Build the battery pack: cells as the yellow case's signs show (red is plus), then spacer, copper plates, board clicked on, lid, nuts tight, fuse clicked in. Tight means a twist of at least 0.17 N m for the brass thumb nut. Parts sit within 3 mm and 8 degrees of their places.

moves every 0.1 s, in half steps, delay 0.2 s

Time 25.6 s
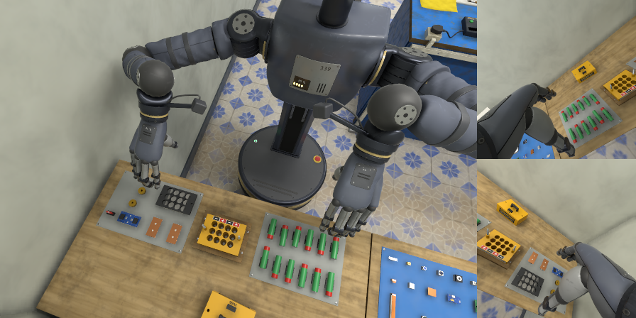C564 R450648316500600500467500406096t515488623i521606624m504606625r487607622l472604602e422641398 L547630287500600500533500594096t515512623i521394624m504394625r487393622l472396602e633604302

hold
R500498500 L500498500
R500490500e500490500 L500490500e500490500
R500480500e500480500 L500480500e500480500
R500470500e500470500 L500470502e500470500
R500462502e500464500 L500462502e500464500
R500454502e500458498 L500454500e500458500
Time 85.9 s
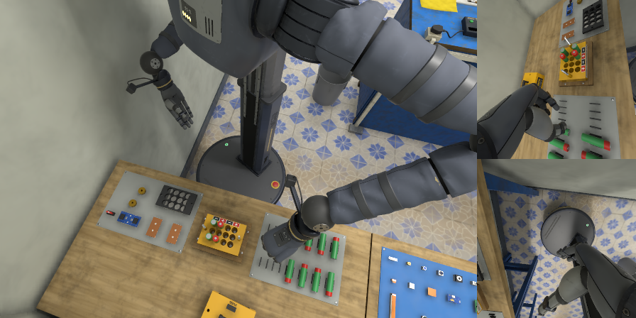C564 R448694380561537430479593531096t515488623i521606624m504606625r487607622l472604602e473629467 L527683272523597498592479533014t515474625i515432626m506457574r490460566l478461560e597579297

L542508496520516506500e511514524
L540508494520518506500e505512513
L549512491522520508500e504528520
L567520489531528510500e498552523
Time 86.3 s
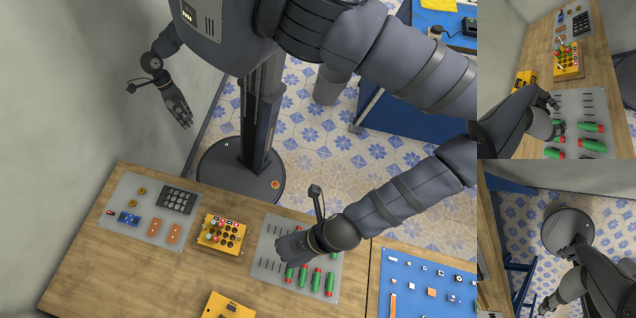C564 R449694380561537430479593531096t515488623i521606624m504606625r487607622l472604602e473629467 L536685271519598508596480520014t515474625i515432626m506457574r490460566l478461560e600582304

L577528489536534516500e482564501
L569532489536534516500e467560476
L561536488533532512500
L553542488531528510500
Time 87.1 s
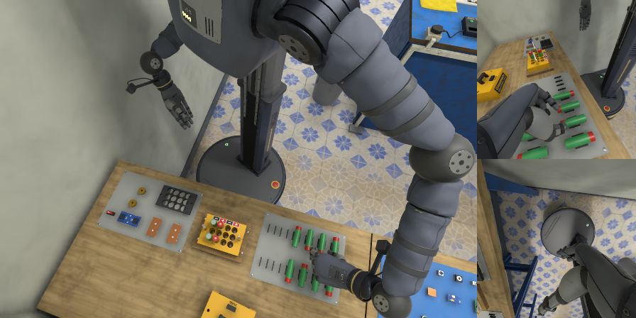C564 R449694380561537430479593531096t515488623i521606624m504606625r487607622l472604602e473629467 L559699268513589543597498475014t515474625i515432626m506457574r490460566l478461560e582613298

L500504500
hold
L502500500
hold
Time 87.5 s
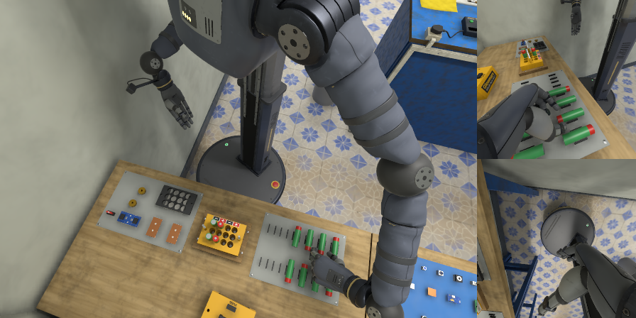C564 R449694380561537430479593531096t515488623i521606624m504606625r487607622l472604602e473629467 L560703268514587547596500471014t515474625i515432626m506457574r490460566l478461560e578616297

hold
L500502498t500498500i500502500
L500514500t500494500i500506500
L500526500500498500500
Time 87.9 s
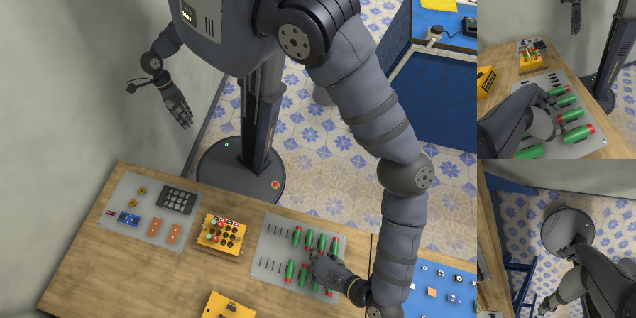C564 R449694380561537430479593531096t515488623i521606624m504606625r487607622l472604602e473629467 L560703268514587546596500471014t515473625i515432626m506457574r490460566l478461560e578616297

L502524500t500495500i500506500
L500514498t500495500i501506500
Lt500497499i501504499
Lt500490497i502511496m500500498r500500498l500500498
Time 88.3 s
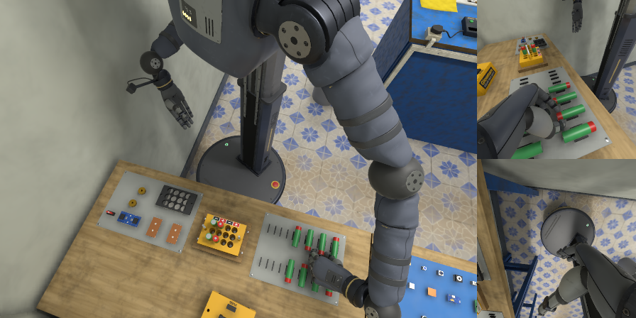C564 R449694380561537430479593531096t515488623i521606624m504606625r487607622l472604602e473629467 L560707268514587547596500472006t515468625i515437626m506457574r490460566l478461560e574619296

Lt501483494i503518493m500500497r500500497l501500497
L502500500t501480493i503520492m500500497r500500497
L502484500t500483494i502518493m500500497r500500497l501499497
L500464502498500500500t500490497i501512496m500500497r500500497
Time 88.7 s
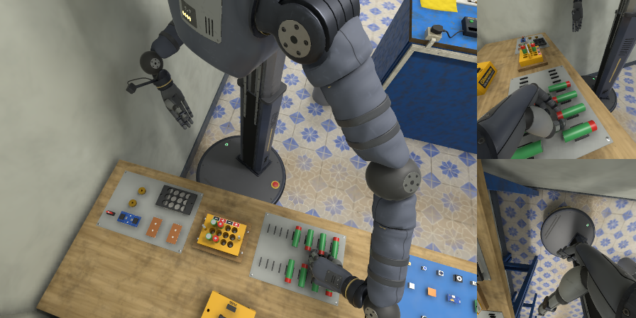C564 R449694380561537430479593531096t515488623i521606624m504606625r487607622l472604602e473629467 L560707268514587547596500472003t516466624i517439626m507457571r490460563l479461557e574619296

L494442503492500502500t500493497i500509497m500500497r500500497l500500498
L485430505487498505500t501491497i501509497m500500497r500500497l500500498
L467434510477498506500t502488496i502511496m500500497l500500498
L452444517467498508500t502486496i502513496m500500497r500499497l500499498e568448556
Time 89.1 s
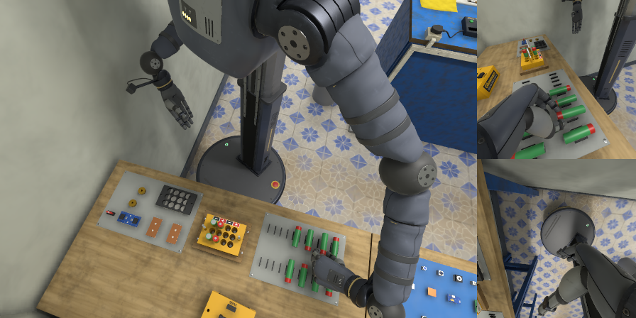C564 R449694380561537430479593531096t515488623i521606624m504606625r487607622l472604602e473629467 L559698268514589543596499472005t515468624i515439625m507456568r490460560l479460555e586610300

L445446519463496509500t502483494i503516494m500500497l500499498e558462568
L429448524455496509500t502481494i503518494e550472578
L408450530447496510500t502481493i503519493m500499498r500499499l500499499e538492592
L394456532441496513500e521524608
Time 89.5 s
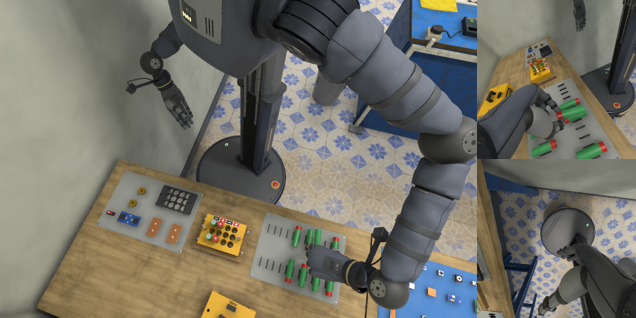C564 R449694380561537430479593531096t515488623i521606624m504606625r487607622l472604602e473629467 L547685271507599516597497474004t515467624i516439625m507456564r490459557l478459552e599600314

L390462531439494514500r500498499e505536603
L388470532438494514500e491542593
L384476530438496514500e475558590
L382482531439496514500e447584606
